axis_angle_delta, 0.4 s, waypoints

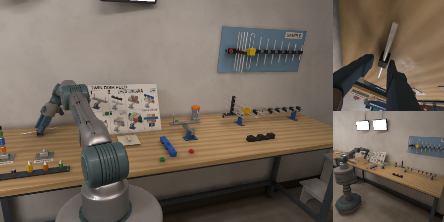R 813 -41 35, 13 49 -86, -99 11 -9, 37. Base. Camera -580 340 631, 68 -66 -33, -68 -73 5

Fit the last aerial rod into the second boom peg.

position: 0.2 0.0 -0.2; rotation: -0.88 -0.16 -0.45 0.1
base: 0.0 0.0 0.0
